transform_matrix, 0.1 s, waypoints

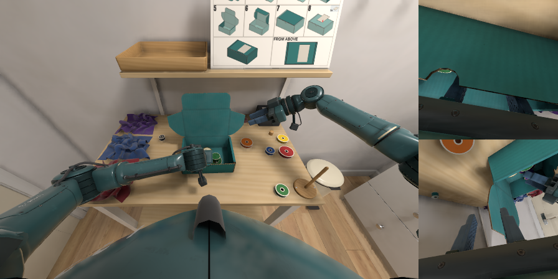R 576 -180 170, 21 78 -59, -95 31 6, 40. L 483 47 43, 65 3 -76, -4 100 0, 55. Base. Head 0 46. Camera 110 0 528, 70 0 -72, 0 -100 0
right matrix: -0.231 -0.950 0.211 0.576 -0.546 0.306 0.780 -0.180 -0.805 0.065 -0.589 0.170; gripper: 0.040
left matrix: -0.761 -0.036 0.648 0.483 -0.026 0.999 0.025 0.047 -0.648 0.002 -0.761 0.043; gripper: 0.055
base: 0.000 0.000 0.000
head: -0.001 0.799

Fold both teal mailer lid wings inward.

right matrix: -0.231 -0.950 0.211 0.576 -0.546 0.306 0.780 -0.181 -0.805 0.065 -0.589 0.170
left matrix: -0.761 -0.035 0.648 0.477 -0.026 0.999 0.023 0.047 -0.648 0.001 -0.761 0.083
